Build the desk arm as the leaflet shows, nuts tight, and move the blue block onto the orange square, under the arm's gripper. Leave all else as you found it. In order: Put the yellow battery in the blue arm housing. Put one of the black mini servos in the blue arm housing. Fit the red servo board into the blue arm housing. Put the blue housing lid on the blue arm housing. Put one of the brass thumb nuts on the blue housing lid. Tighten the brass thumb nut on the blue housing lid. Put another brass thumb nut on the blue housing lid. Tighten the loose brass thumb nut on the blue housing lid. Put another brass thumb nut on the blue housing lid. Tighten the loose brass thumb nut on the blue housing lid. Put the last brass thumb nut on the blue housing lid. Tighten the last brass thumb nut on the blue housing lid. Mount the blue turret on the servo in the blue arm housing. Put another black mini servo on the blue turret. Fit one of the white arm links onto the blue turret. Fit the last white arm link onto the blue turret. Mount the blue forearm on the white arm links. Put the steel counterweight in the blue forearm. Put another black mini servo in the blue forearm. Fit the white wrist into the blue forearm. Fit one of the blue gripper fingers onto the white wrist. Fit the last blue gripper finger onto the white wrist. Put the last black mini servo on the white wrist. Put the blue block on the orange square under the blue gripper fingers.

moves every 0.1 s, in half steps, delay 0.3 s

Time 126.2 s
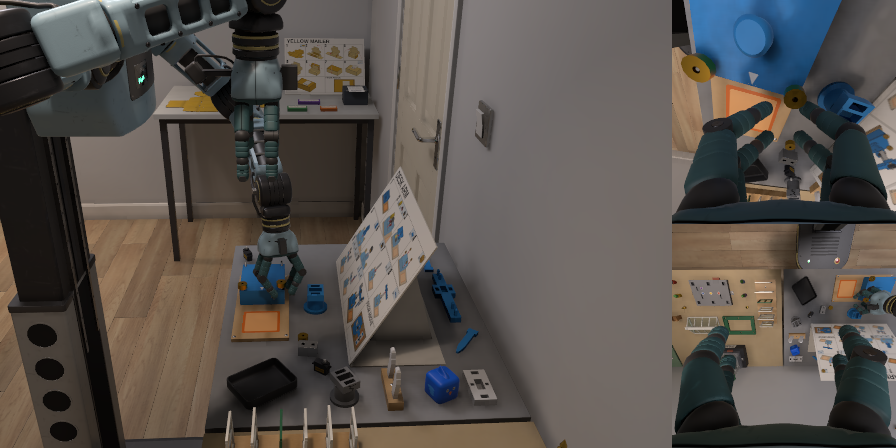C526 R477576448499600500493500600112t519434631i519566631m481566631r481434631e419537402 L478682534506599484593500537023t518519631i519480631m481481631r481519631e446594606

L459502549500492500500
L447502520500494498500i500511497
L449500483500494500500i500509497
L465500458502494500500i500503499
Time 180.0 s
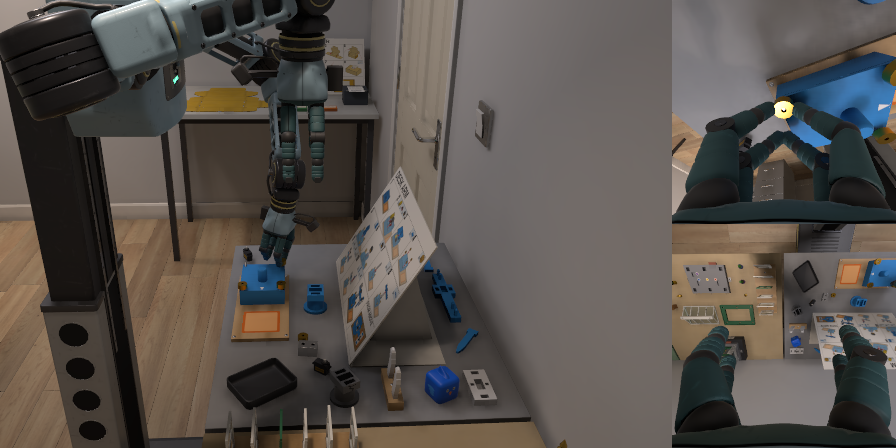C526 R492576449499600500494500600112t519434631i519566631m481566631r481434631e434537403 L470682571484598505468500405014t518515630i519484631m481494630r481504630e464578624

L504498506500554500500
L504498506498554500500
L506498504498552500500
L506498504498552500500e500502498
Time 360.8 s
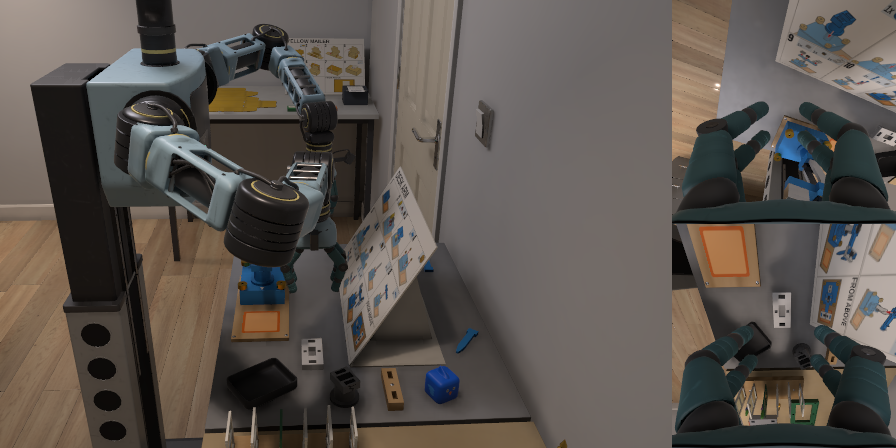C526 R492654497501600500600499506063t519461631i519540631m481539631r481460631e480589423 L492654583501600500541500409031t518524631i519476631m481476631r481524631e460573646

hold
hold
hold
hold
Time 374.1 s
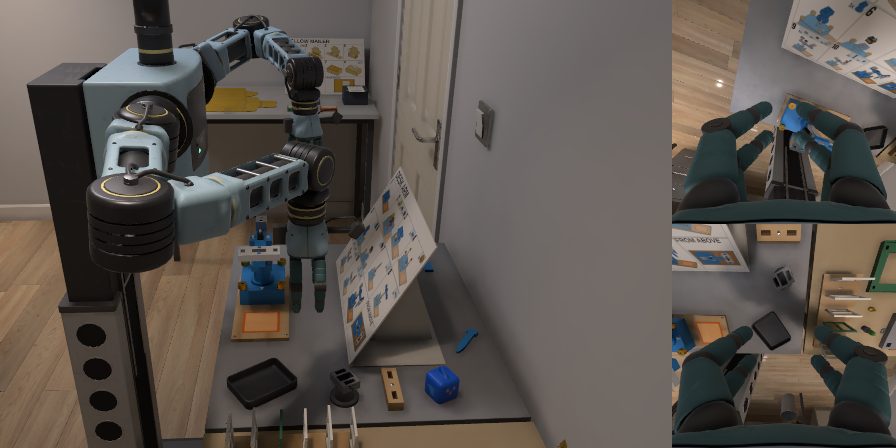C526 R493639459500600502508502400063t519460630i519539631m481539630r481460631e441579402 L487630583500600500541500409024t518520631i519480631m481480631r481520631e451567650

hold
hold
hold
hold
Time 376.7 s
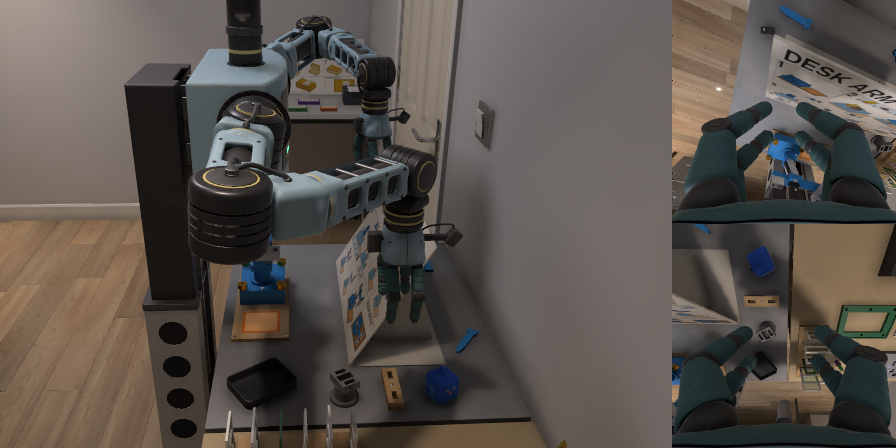C526 R530639455500600500508500400063t519460630i519539631m481539630r481460631e475578404 L526630585500600500541500409024t518520631i519480631m481480631r481520631e491567652

hold
hold
hold
hold
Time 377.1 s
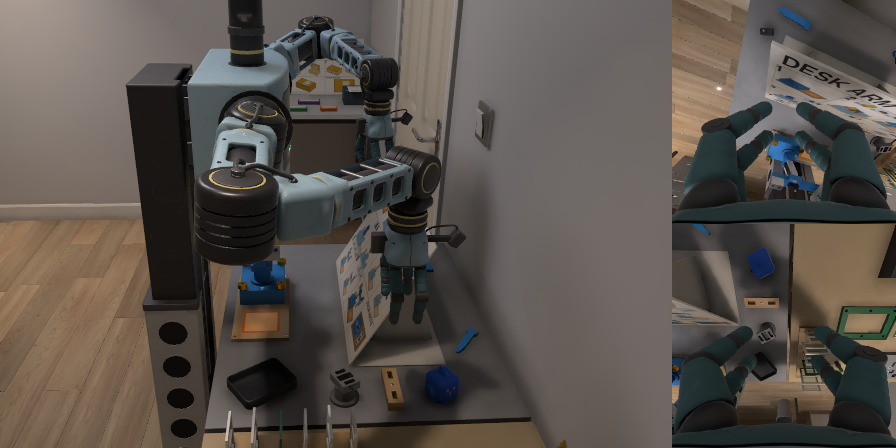C526 R531639456500600500508500400063t519460630i519539631m481539630r481460631e475578404 L528630586500600500541500409024t518520631i519480631m481480631r481520631e491567652

hold
L492514530502488500500
L484526561502478500500
L475544601504464502500
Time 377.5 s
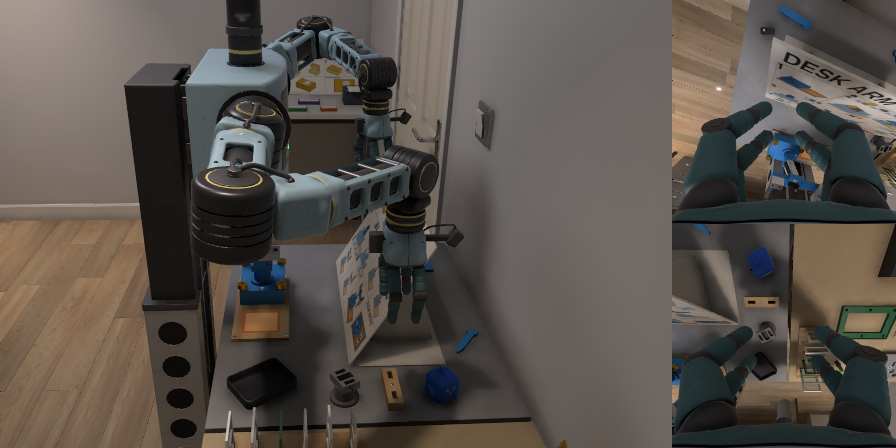C526 R531639456500600500508500400063t519460630i519539631m481539630r481460631e475578404 L527630586500600500541500409024t518520631i519480631m481480631r481520631e491567652

L470554628504458502500
L456560645506452504500
L444564653506452504500
L431564638506450504500
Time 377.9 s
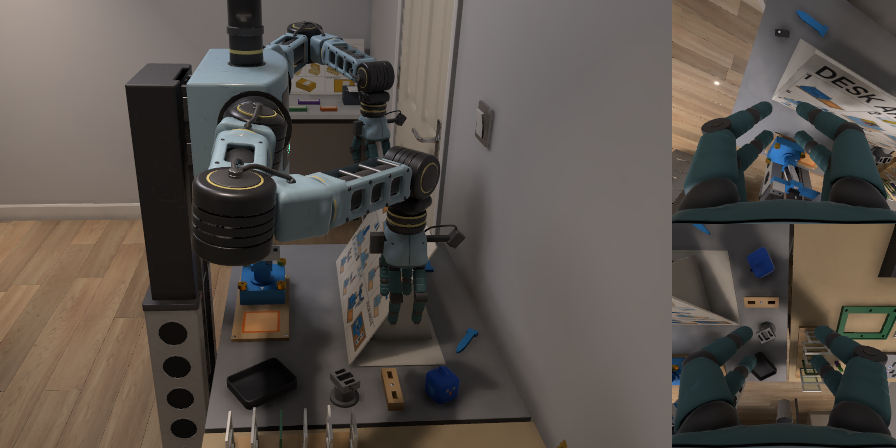C526 R531639455500600500508500400063t519460630i519539631m481539630r481460631e475578404 L526634595499600501552501415024t518520631i519480631m481480631r481520631e484571656

L434560616508450505500e365556483
L483544577508450507500
L549528543508450507500
L611514521506450506500
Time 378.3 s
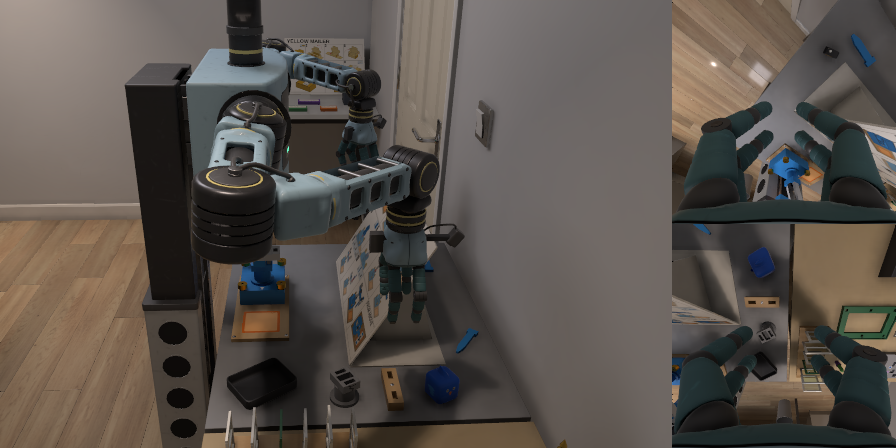C526 R531639456500600500508500400063t519460630i519539631m481539630r481460631e475578404 L516645619497600502574504433024t518520631i519480631m481480631r481520631e453584658

L648506512506450504500
L664502509504450504500
L664498499504450504500e673444465
L648498470502452502500e662454450
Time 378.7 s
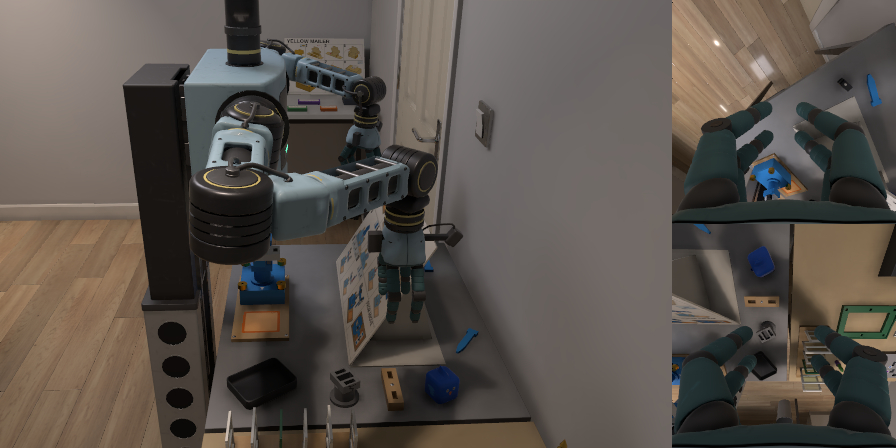C526 R531639456500600500508500400063t519460630i519539631m481539630r481460631e475578404 L527649625492600503589509455024t518520631i519480631m481480631r481520631e466580659

L623502434502452502500
L575526403502452502500
L531554388502454502500
L502596406500466500500
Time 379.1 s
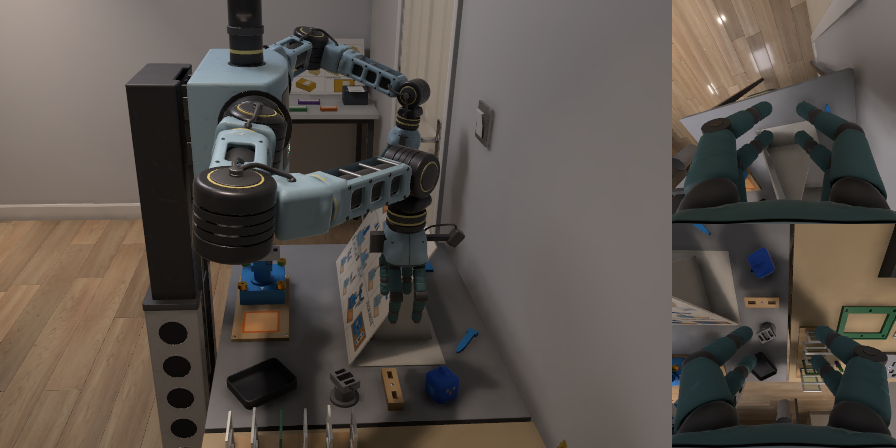C526 R531639456500600500508500400063t519460630i519539631m481539630r481460631e475578404 L551650623487599502597513480024t518520631i519480631m481480631r481520631e491573653

L494628433
L507646452e563554452
L525646454
L548626441
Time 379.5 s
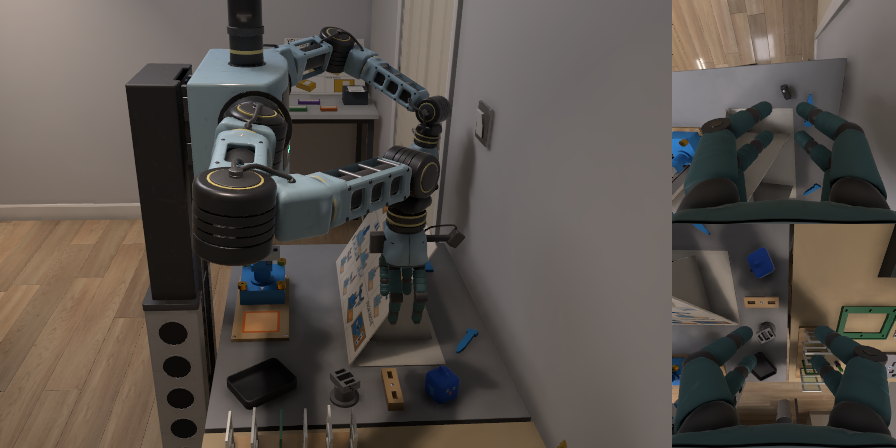C526 R531639455500600500508500400063t519460630i519539631m481539630r481460631e475578404 L555661608485599501599515500024t518520631i519480631m481480631r481520631e504575646

L559600432
L548562443
L526532464
hold
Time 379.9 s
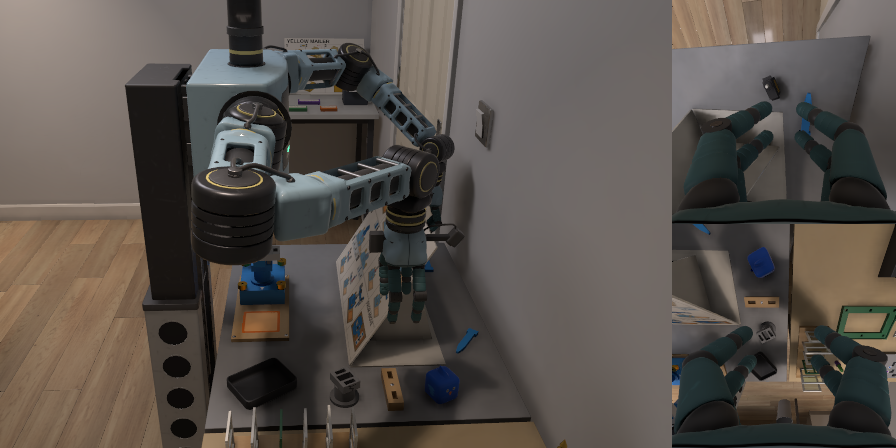C526 R531639456500600500508500400063t519460630i519539631m481539630r481460631e475578404 L561682600485599500599515501024t518520631i519480631m481480631r481520631e516585635

hold
hold
hold
L498500500
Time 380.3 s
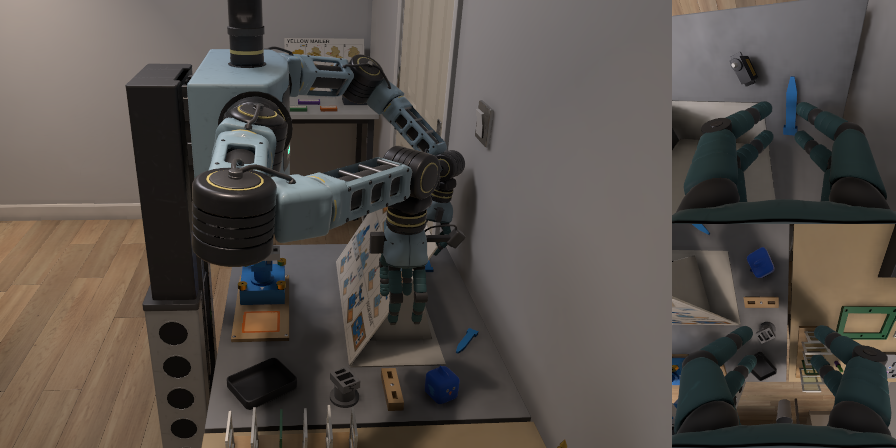C526 R531639455500600500508500400063t519460630i519539631m481539630r481460631e475578404 L565686596486599500599514501024t518520631i519480631m481480631r481520631e519588630

hold
hold
hold
hold
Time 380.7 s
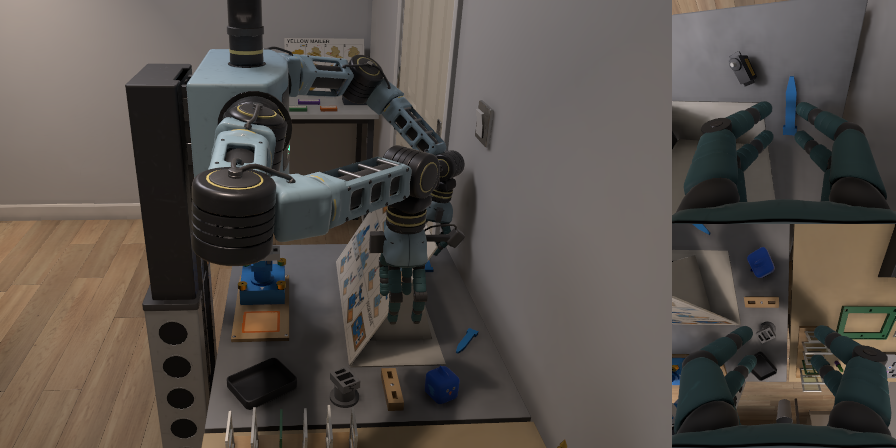C526 R531639455500600500508500400063t519460630i519539631m481539630r481460631e475578404 L565686595486599500599514501024t518520631i519480631m481480631r481520631e519588630

hold
L498500504
hold
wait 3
L498504500t500495500i500505500m500505500r500496500
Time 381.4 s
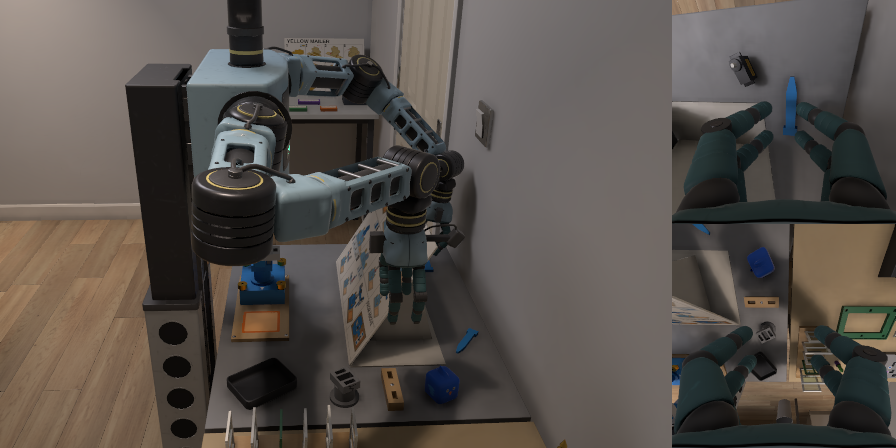C526 R531639455500600500508500400063t519460630i519539631m481539630r481460631e475578404 L565686596486599500599514501024t518520631i519480631m481480631r481520631e519588630

L498508500
L498516500t500495500i500505500m500505500r500496500
L498522502t500495500i500505500m500505500r500496500
L498524502t500495500i500505500m500505500r500496500
L498524500t500495500i500505500m500505500r500496500
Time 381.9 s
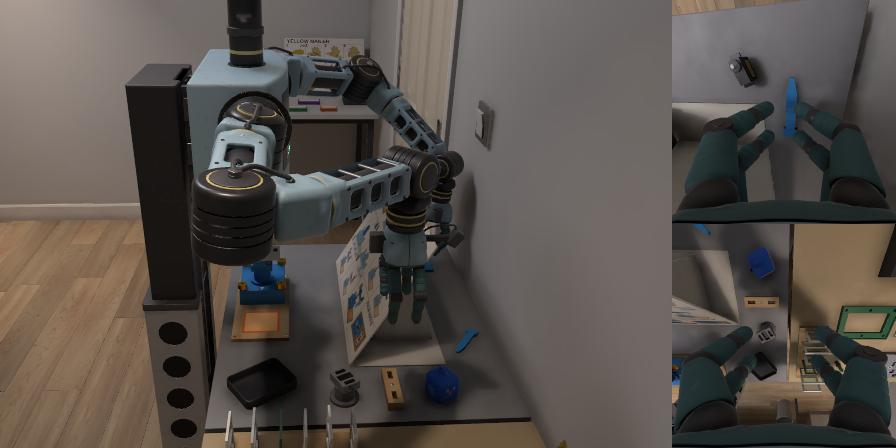C526 R531639455500600500508500400063t519460630i519539631m481539630r481460631e475578404 L565687596486599500599514501016t518516631i519484631m481483631r481518631e519589630

L498520500t500495500i500505500m500505500r500496500
L500518500t500495500i500505500m500505500r500496500
L498516502t500495500i500505500m500505500r500496500
L498514500t500496500i500505500m500505500r500496500
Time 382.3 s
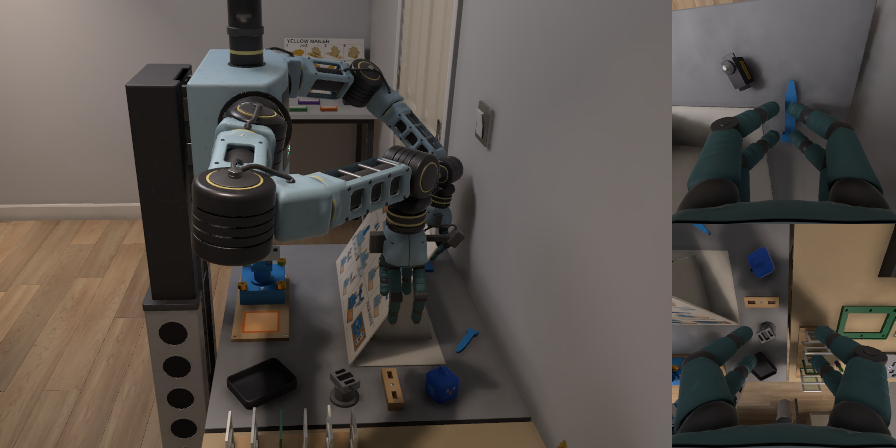C526 R531639456500600500508500400063t519460630i519539631m481539630r481460631e475578404 L564690596486599500599514501007t518511631i519488631m481488631r481514631e519591629

Lr500496500
Lr500496500
L496506502r500496501
Lt500497499i500507497m500505498r500497499
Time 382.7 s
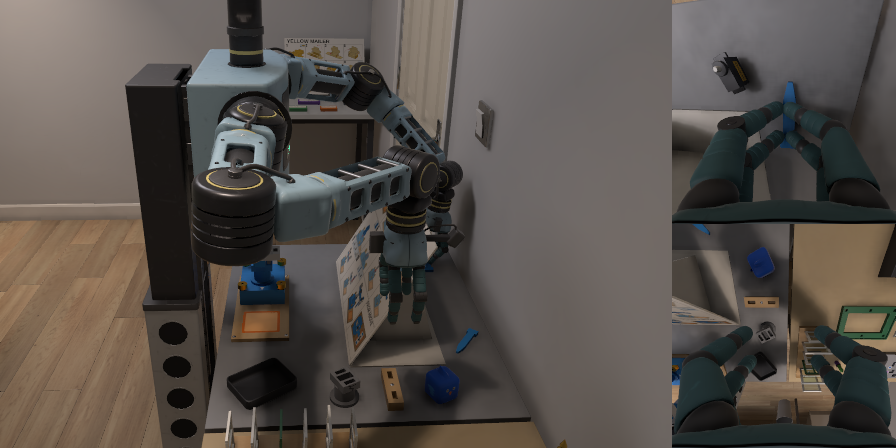C526 R531639455500600500508500400063t519460630i519539631m481539630r481460631e475578404 L565693596486599500599514501000t518505631i519492632m481494631r481509631e520592628

Lt500494498i500512495m500510496r500493497
Lt500492496i500515493m500513494r500490495
L496506502500496502500t500492496m500513494r500490495
L495506508500484502500
L495504514500470502500t500491496i500516492m500514493r500489494
L493504520500460500500
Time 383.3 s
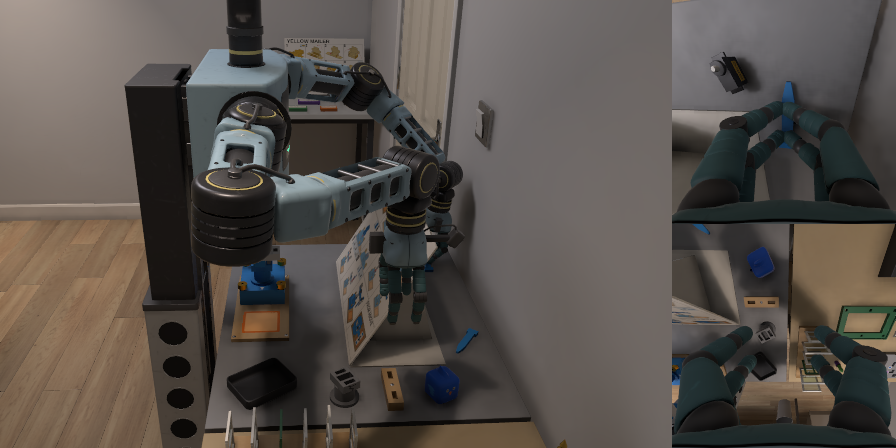C526 R531639455500600500508500400063t519460630i519539631m481539630r481460631e475578404 L565693596487599500599513501000t518504631i519493632m481495632r481506631e520592628

L495504522500454500500
L494504524500452500500
L494504524500450500500
L494504524500450500500
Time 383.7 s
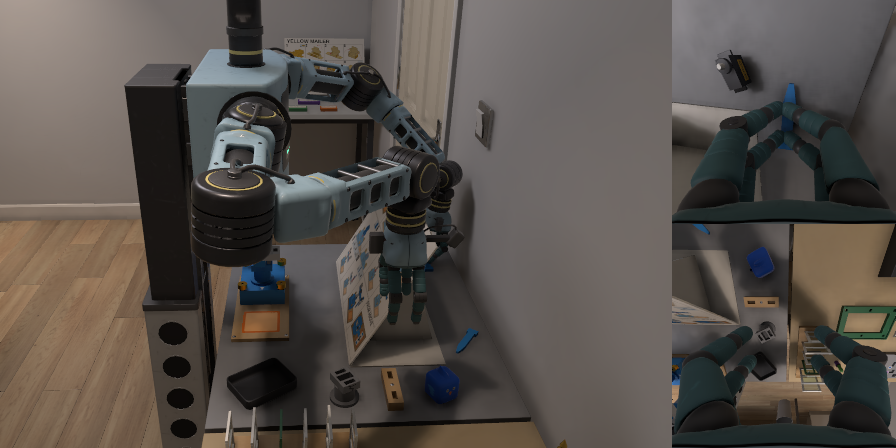C526 R531639455500600500508500400063t519460630i519539631m481539630r481460631e475578404 L565693597486599498598514516000t518504631i519493632m481495631r481506630e519592629

L494504524500450500500
L494504524500452500500
L494504524500452500500
L494504524500452500500m500514493
